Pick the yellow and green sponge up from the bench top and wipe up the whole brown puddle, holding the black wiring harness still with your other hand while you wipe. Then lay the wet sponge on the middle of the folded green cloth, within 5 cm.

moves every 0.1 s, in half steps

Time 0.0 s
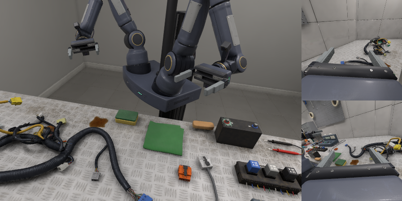C534 R429575440530509405405515471110e437503528 L533563361420510440441512580110e551492428

R501498502 L501500502500500500460
R504500499501496502500 L496500501502504499460
R512502496504488505500 L486504501505512496460
R524506492509476508500 L467508500510528490500
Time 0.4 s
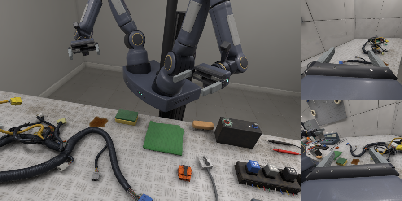C534 R430575439535511407407514466110e437503528 L531563361417513446447511584100e551492428

R536510487514462515500 L449514499516542482460
R545516483518452519500 L438518498518552478472
R548518483517448522500 L433522499519558475500
R549518482517448525500 L432524500515560473500
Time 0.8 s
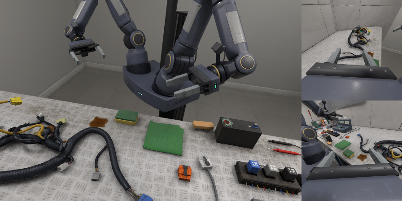C534 R439579436561528426422507438110e435504522 L518567361407532483484505599065e553493424

R548518483517448528500 L434522500511560471500
R546520484516448531500 L434522500508562471500
R545520486513450533500 L436524499505560471500
R543520484510450535500 L436524499499560470500
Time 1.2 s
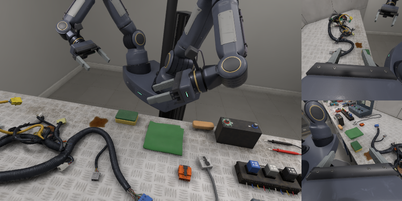C534 R448582432574548453445501416110e435504512 L505572360415549521523499597065e555496411

R542522485510448538500 L438524498495562471500
R540524484506448541500 L438526495489564470500
R539524482504448540500 L435530492485564471500
R538524483500448543500 L433532489481566472500
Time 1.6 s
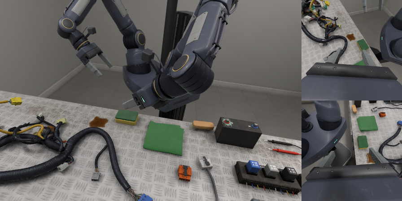C534 R457588428567573486486495401110e438504501 L490579358450569552568494573065e550503394

R536524482496448544500 L433532486476566476500
R534524479493450543500 L434534483471564479500
R536526477489448544500 L428536480465566481500
R533528474486448544500 L425540475461566485500
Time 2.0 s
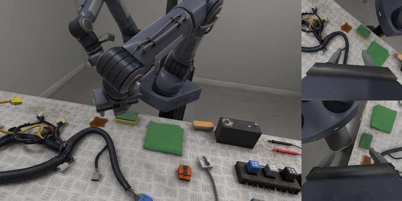C534 R464594423543590502525491404110e446503491 L476586354487586550593494535065e535511381

R533528474482448542500 L423540473457566490500
R535528470478446543500 L419544472452566497500
R535528470475446542500 L418544470450562504500
R534528469472444539500 L414546468449560509500e446516502
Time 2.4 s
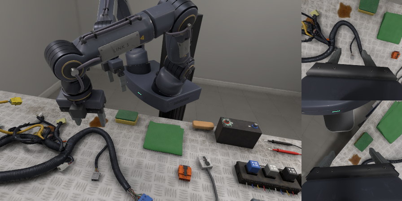C534 R471600416513599498563490423110e456502485 L458596347505598520600497491065e519517379

R537530466470442536500 L410550466447560513500e454514503
R536532465467442533500 L409554465446558519500
R536534465466444531500 L410554469448556525500
R533532467467446526500 L418554473452550527500
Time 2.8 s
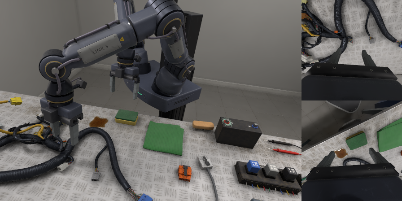C534 R478607408494597476590495458110e466501481 L439607340492598483588499452065e510519380

R531530471469450522500 L426552477458544528500
R521522481477462516500 L446542483470532523500
R515516491485474509500 L467528490481522518500
R509510495491486505500 L485516497490512510500
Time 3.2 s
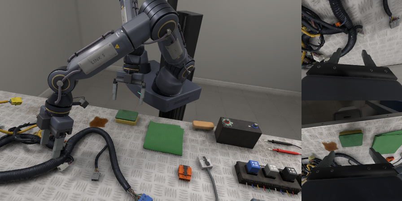C534 R482611404493592462598500481110e473501479 L429615337475592469576500435065e507521380

L497504500
hold
hold
hold
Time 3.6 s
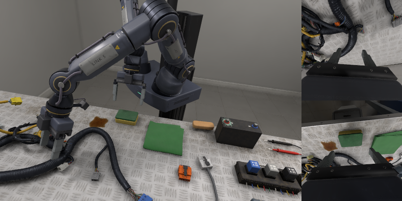C534 R483612404493591460599500483110e473501479 L428615336472591469575500434065e507521380

hold
hold
R501496504 L502496506
hold
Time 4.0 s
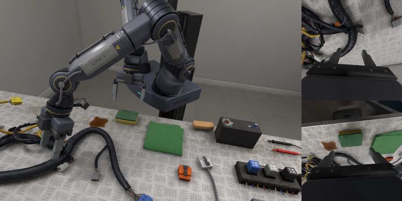C534 R483612404493591460598500483110e473501479 L428615337472591469575500434065e507521380

hold
hold
R500502503 L501502502
R500520500 L496516498
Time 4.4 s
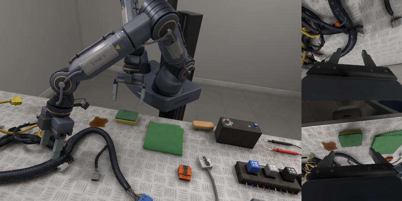C534 R483612404493591460598500483110e473501479 L428616337472591469575500434065e507521380

R499544496 L492536493
R500568490 L489558489
R499580488 L490570490498502501500
R499570493 L494560495
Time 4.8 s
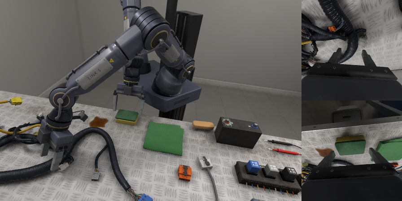C534 R482627401493592460598500483110e479507469 L426628334472591469575500433065e502527377

R500548500 L497542500
R500524503 L500520503
hold
hold
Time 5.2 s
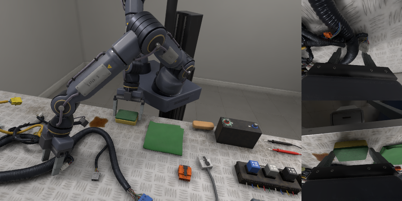C534 R482632401493591460598500483110e483510464 L426632334472591468575500433065e499530376

hold
R502498503500500500465 L500498503500500500464
hold
hold
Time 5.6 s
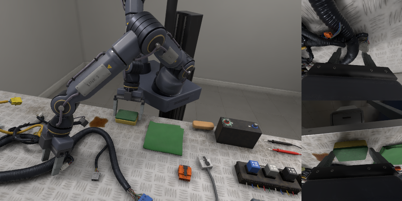C534 R483632401493591460598500483107e483510464 L426632334472591469575500433064e499531376

hold
hold
hold
R500500503
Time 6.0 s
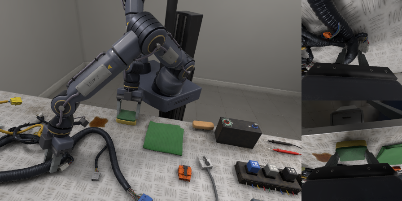C534 R483631401493591460599500483076e483510465 L426633334472591469574500433036e499531376

hold
R498494501
R496482501 L500498503500496500490
R481464495
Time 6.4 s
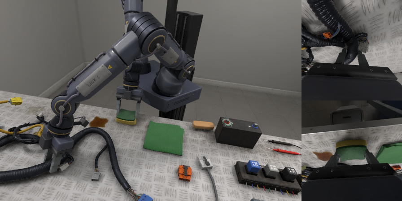C534 R482629401493591460598500483076e482509465 L426633334472591469574500433036e500531376

R459450486498498501500
R434450478
R416464474
R408484470
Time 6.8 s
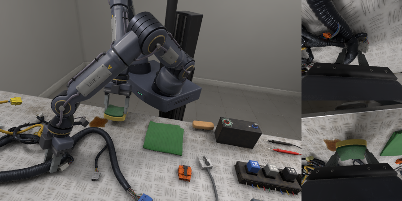C534 R468621396493591460599500484076e466507470 L426633334472591469574500432036e500531376

R404498468
R416508474
R437510481
R460508488
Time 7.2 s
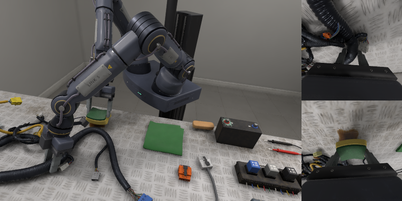C534 R452622390493591460599500483076e452513470 L426633334472591469574500432036e500530376

R484504495
hold
hold
R500510503
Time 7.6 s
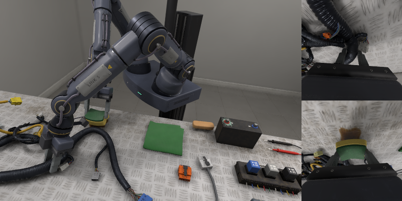C534 R451623390493591460599500484076e450514469 L426633334472591469574500432036e500531376

R500522503
R501534502
R501536502
R500532503
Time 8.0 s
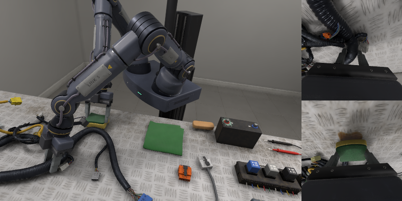C534 R451630390493591460599500484076e451516465 L426633334472591469574500432036e500531376

R501526504
R503514510
R505508519
R503504533
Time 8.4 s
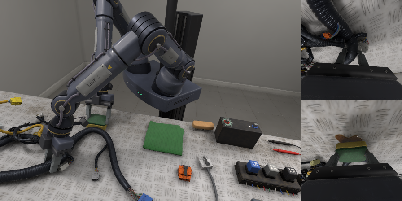C534 R451632392493591459599500484076e453517464 L426633334472591469574500432036e500531376

R503502546
R490502546
R476502534
R472502504
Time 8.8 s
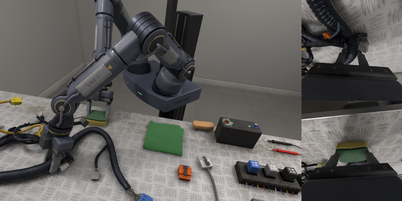C534 R448632398493591459599500484076e453514467 L426633334472591469574500432036e500531376

R480502475
R496502460
R513500462
R532500473
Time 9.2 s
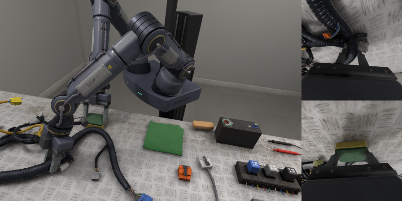C534 R448632391493591460599500483076e450518465 L426633334472591469574500432036e500531376

R544502488
R543502512
R533500533
R516500546
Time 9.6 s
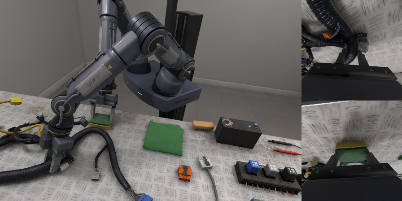C534 R455632392493591459599500484076e457516463 L426633334472591469574500433036e500531376

R499502551
R477502538
R460502521
R454502500
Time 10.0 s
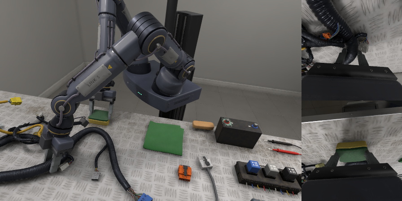C534 R451632399493591459599500484076e456513466 L426633334472591469574500432036e500531376

R461502482
R477502467e455528494
R492500458e470530488
R516500465e501520482 L500498503
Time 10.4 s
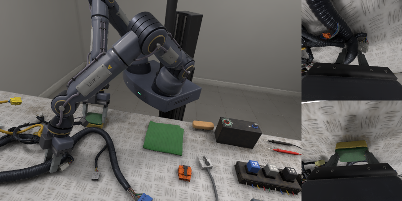C534 R447632392493591460599500483076e447518466 L426633334472591469574500432036e500531376

R536500482e527506479
R544500498e536494485
R538500513e532490493
R524486514e515486506
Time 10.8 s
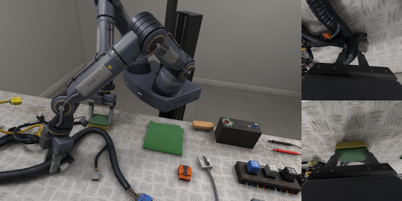C534 R454632391493591459599500483076e454517464 L426633334472591469574500433036e500531376

R510468510e495484519
R502444503e483478534
R500428503e480474543
R501416502e484470548
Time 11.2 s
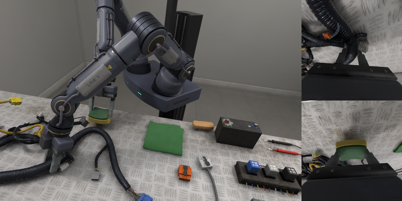C534 R455620392493591460599500484076e452512470 L426633334472591469574500432036e500531376

R500422503e486476544
R501434502e489482534
R500454503e493488523
R500474503e497494510
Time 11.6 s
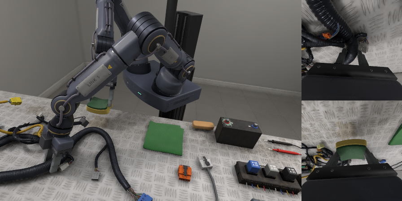C534 R455609392493591460599500484076e450508478 L426633334472591469574500432036e500531376

Re498500501
hold
hold
L500498503500496500529
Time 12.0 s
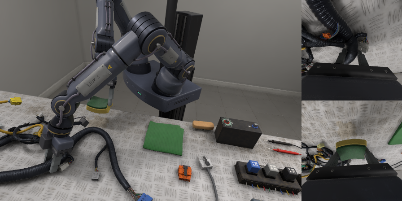C534 R455608392493591460599500484076e450507478 L426633334472591469574500433036e500531376

hold
hold
hold
hold
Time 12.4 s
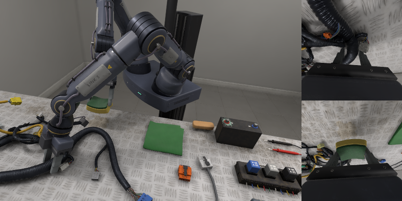C534 R455608392493591460599500484076e450507478 L426633334472591469574500433053e500531376

hold
hold
hold
R512498499500496500500 L502492503
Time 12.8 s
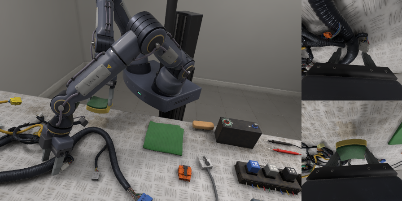C534 R455608392493591460599500484076e450507478 L426633334472591469575500434065e499531376

R531498494500488500500 L504480505
R558498490500480500500 L508458507e523482500
R583500486500472500500 L515434509e536466505
R598500482500466500500 L526420508
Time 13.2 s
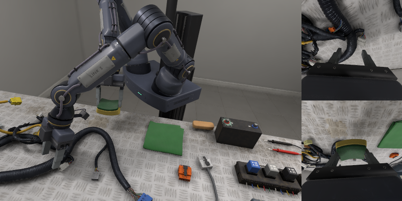C534 R465608389498591459600500496076e452508476 L427625335472591468575500434065e504526377

R602502481500462500500 L534412504498500501500
R602502484500464500500 L546416497
R602504484499464498500 L554422491
R602506484499466498500 L561434488
